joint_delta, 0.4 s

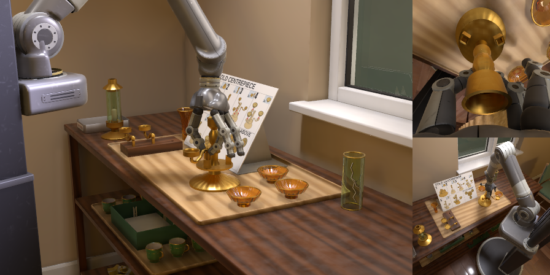R joints 7 43 -23 114 5 38 28, 451 -239 911, -16 -8 -98, 24 -97 4, 9, tips 0 -17 175, 30 95 176, 0 15 177, -30 95 176. Torso joints 865. Base. Camera -715 -1387 1374, 69 68 -26, 70 -71 -1

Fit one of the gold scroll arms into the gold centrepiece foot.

R500502501499501500500507t500496500i500500500m500504501r500500500 B500500500
